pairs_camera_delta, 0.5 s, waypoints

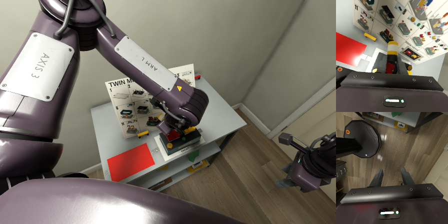R 374 209 467, 0 60 80, 69 -58 43, 50. L -1 42 619, -16 14 98, 70 -68 21, 26. Base. Head 17 53. Camera 692, 0 -60 -80

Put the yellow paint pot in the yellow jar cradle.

R: position x=+0 y=+0 z=+0 | L: position x=+100 y=+15 z=+4 rotation rx=-1.3 ry=-2.0 rz=+19.9 grip=-5 | base forward=+0 left=+0 turn_left=+0.0
